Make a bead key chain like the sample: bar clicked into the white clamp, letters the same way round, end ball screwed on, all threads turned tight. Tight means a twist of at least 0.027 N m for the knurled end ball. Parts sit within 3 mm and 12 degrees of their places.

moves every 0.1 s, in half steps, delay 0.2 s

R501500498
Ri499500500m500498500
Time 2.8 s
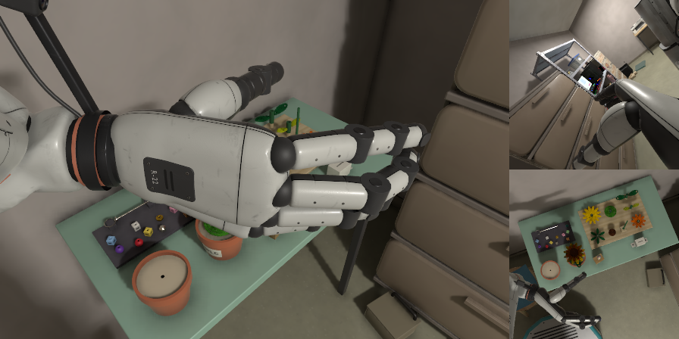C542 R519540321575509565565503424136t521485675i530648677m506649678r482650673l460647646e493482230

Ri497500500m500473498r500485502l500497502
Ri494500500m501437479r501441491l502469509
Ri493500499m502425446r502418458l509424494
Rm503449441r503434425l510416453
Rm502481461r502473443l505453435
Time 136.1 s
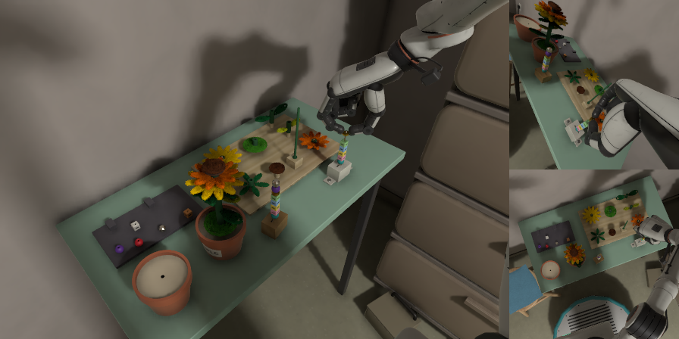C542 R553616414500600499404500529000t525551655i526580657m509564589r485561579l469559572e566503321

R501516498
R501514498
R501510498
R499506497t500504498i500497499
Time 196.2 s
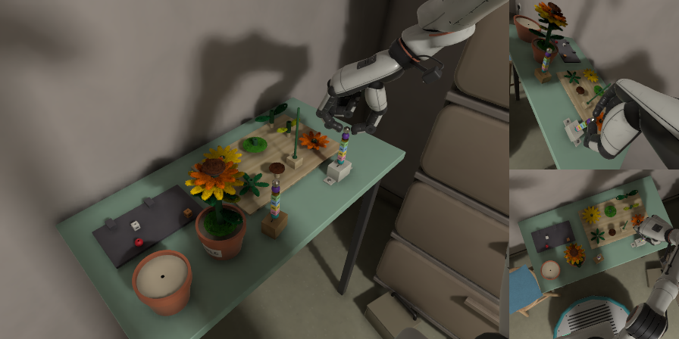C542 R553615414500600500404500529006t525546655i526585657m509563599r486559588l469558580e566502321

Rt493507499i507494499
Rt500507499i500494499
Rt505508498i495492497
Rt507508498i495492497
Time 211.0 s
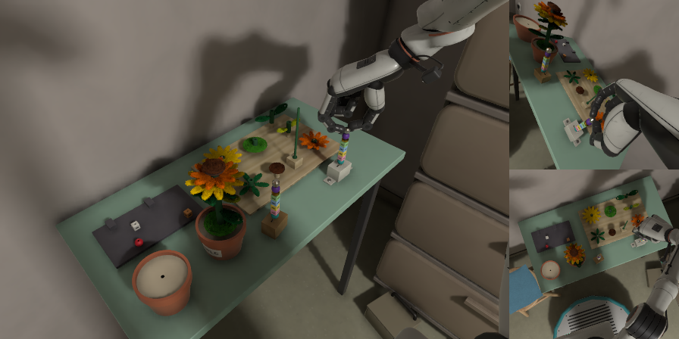C542 R553615415500600500404500529000t517554655i531578657m509563599r486559588l469558580e566502321

Ri499495498
Rt506502499i500498499
Rt505496500i499504500
Rt505493500i499507500
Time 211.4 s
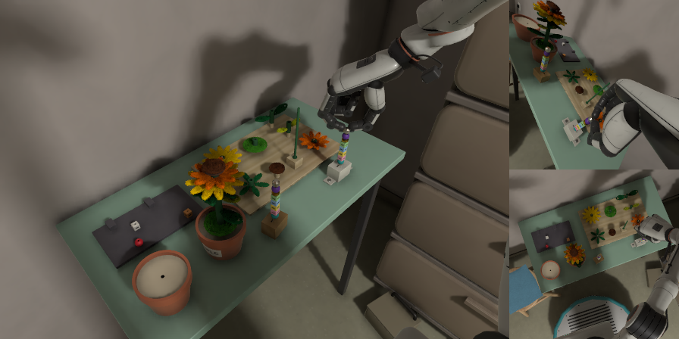C542 R553616415500600500404500529000t521553654i526579656m509563599r486559588l469558580e566503321

hold
Rt500497500
Ri500501500
Rt499499500i501500500
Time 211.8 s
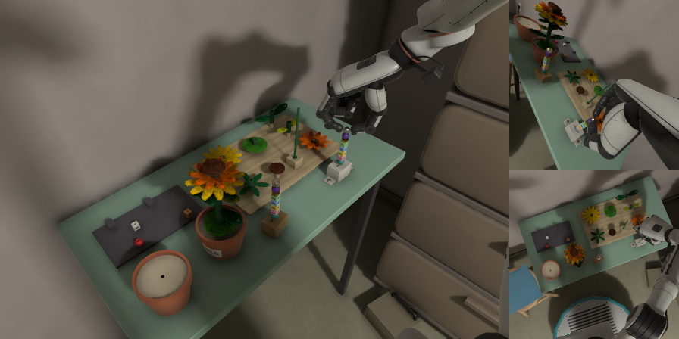C542 R553616414500600500404500529006t526547654i525585656m509563599r486559588l469558580e566502321

Ri499500500
Rt500501500i500501500m500500503r500499502l500499501
Ri499501500r500498505l500500502
Rt500501500i500501500m500500503r500498505l501500502
Rt499505500i500495500m500499504l501499504
Rl501498503
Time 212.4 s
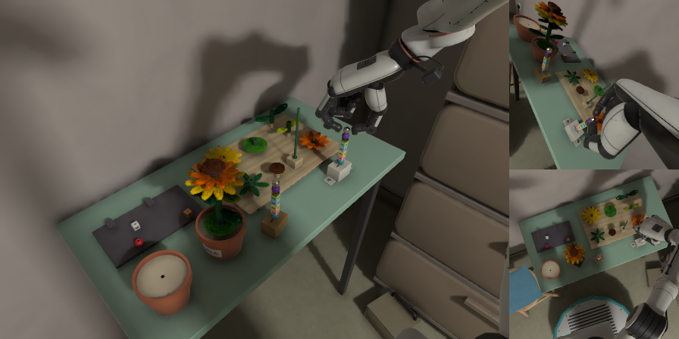C542 R553616414500600500404500529007t525546654i525587657m509563601r486558591l469557581e566502321

Rt500504500i501495500
Rt500498500i500495500
Rt500499500i500499500
Rt500502499i500498498m500500499r500500498l501500498
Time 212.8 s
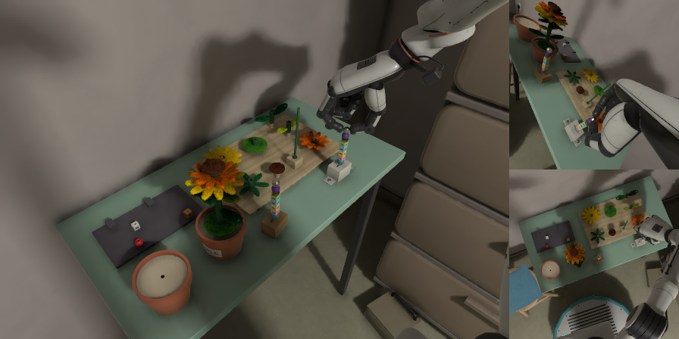C542 R553616414500600500404500529001t524550655i526583657m509562605r486557594l469555585e566502321

Rt501505498i501496497m500499495r500500496l501501496
Rt501506497i501495497r500500496
Rt501506498i501495498m500500495r500500496l501501496
Ri501495498m500500495r500500496l501501497
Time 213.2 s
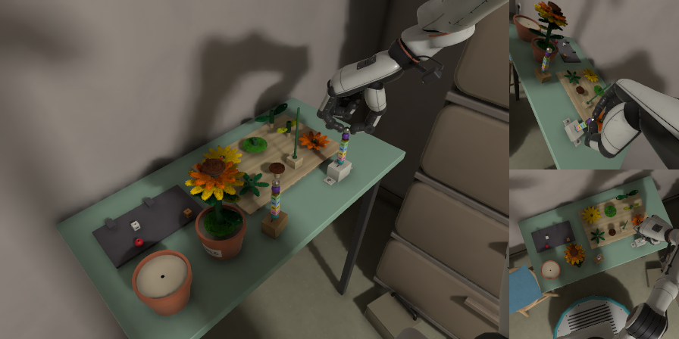C542 R553616414500600500404500529001t524550654i526581656m509562603r486557592l470556583e566502321

Rr500501496l501501497
Rm500500496r500501496l500501497
Rm500500496r500501496l500501497
Rm500500496r500501496l500501497
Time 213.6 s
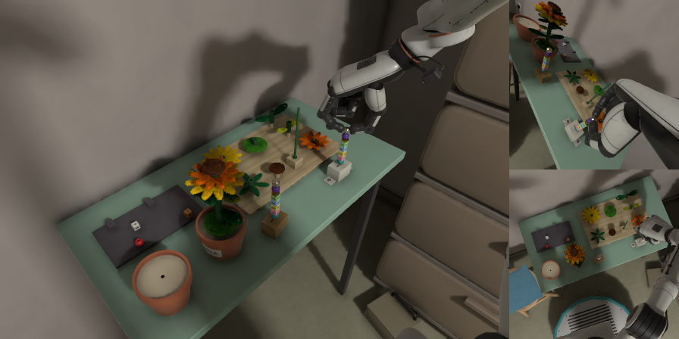C542 R553616414500600500404500529000t525551654i526581656m509561596r486557587l470557578e566502321

Rm500501496r499501497l500501497
hold
Rm500502498r499502498l500501498
hold
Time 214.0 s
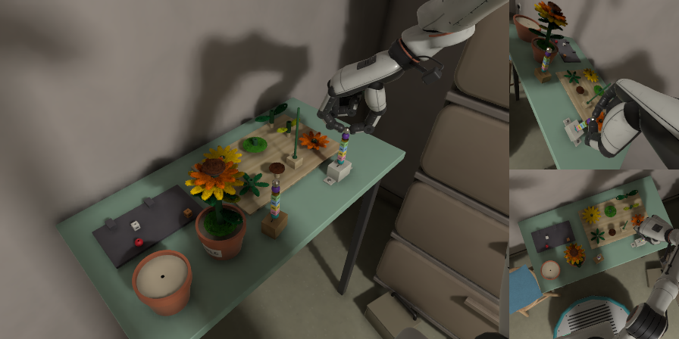C542 R553616414500600500404500529000t525550654i526581656m509562591r486558582l469559574e566502321

hold
Rr500502499
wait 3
Rt501502499i501498499m500500502r500499501l500500501
Rt500496500i500504500m500500503r500499503l500499502
Rt498495500i501505500m500499504r500499503l501499503
Rt494498500i505503500m500499503r500500503l501499503
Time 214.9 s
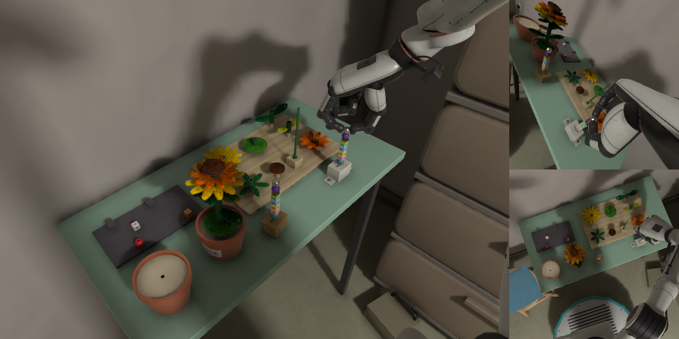C542 R553616414500600500404500529001t525550654i526581656m509564590r486560580l469560573e566502321

Rt490502500i510498500m500500503r500500503
Rt489505500i511495500m500500503l501500502
Rt493506500i507494500r500499502
Rt499507499i501494499m500500502l500500502
